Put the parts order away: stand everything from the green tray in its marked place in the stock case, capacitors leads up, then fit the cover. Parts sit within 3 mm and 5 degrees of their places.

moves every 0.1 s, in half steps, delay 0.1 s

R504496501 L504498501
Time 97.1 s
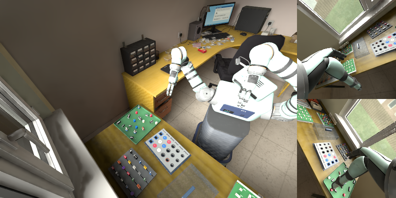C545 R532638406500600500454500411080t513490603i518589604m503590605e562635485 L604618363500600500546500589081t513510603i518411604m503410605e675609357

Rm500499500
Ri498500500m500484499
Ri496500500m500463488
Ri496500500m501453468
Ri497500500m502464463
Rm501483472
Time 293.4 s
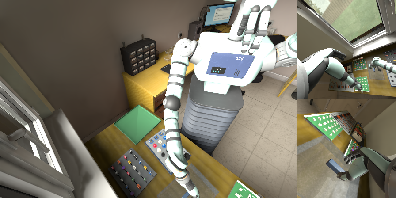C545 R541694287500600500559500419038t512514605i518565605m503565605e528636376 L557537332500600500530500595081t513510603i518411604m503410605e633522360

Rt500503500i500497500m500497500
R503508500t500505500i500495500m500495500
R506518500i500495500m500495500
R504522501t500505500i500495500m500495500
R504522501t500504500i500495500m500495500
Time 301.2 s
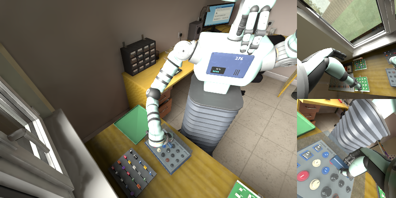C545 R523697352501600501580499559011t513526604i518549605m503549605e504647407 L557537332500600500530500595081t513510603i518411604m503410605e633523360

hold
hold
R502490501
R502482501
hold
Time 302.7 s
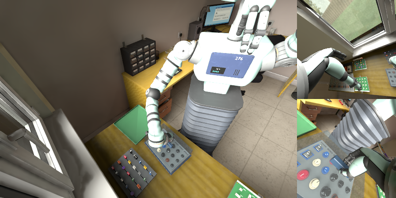C545 R523697352502600501579498562011t513526604i518549605m503549605e504646406 L557537332500600500530500595081t513510603i518411604m503410605e633522360

R502506501
R502506501
R503506503499500502500
R503504503
R502500501
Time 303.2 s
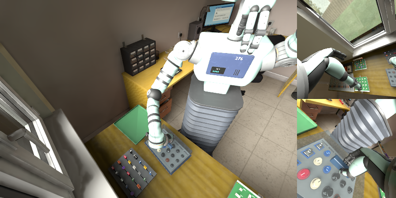C545 R523700352502600500579498562011t513525604i518549605m503549605e505648406 L557537332500600500530500595081t513510603i518411604m503410605e633522360

hold
hold
hold
R502494501
hold
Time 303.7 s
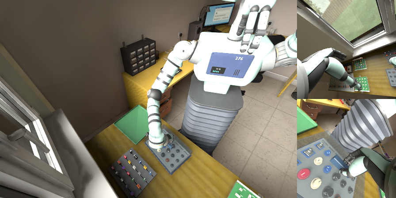C545 R523700352502600500579498562011t513526604i518549605m503549605e506648406 L557537332500600500530500595081t513510603i518411604m503410605e633522360

hold
hold
R504498501t501511497i499493498m500494497
Rt500503499i500498499m500498499
Rt500499500i500501500m500501500
R502498501t500499500i500502500m500502500
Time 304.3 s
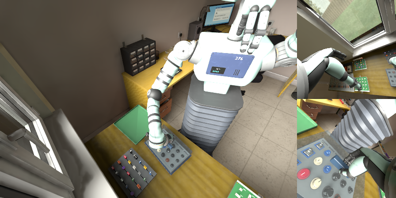C545 R523700352502600500579498562012t513525604i518549605m503549605e505648406 L557536332500600500530500595081t513510603i518411604m503410605e633522360

Rt500499500i500502500m500502500
R502492501t500498500i500503500m500503500
R503474503t500494500i500507500m500508500
R505454504t500489500i500512500m500513500
R512438508t500485500i500516500m500516500
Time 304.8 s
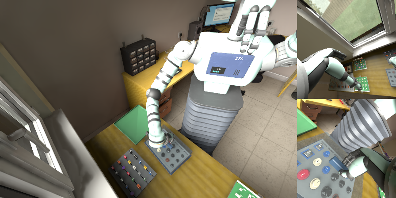C545 R523697352502600500579499561023t513520604i518555605m503556605e504647407 L557537332500600500530500595081t513510603i518411604m503410605e633522360

R520428514t500485500i500516500m500516500
R521436515t500491500i499511500
R516454511
R510476506
R505490504
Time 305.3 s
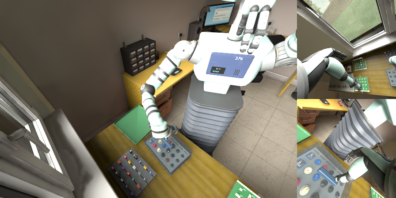C545 R527682355501600500579499562056t513505604i518573605m503573605e495640408 L557536332500600500530500595081t513510603i518411604m503410605e633522360

hold
hold
hold
hold
hold
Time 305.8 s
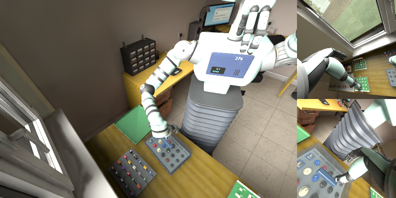C545 R527682355502600500579498561056t513505604i517573605m503574605e495639409 L557537332500600500530500595081t513510603i518411604m503410605e633522360

hold
hold
hold
hold
hold
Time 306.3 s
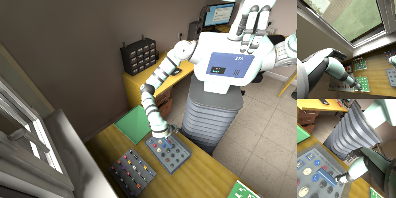C545 R527682355502600500579498561056t513505604i517573605m503574605e495639409 L557537332500600500530500595081t513510603i518411604m503410605e633522360

done
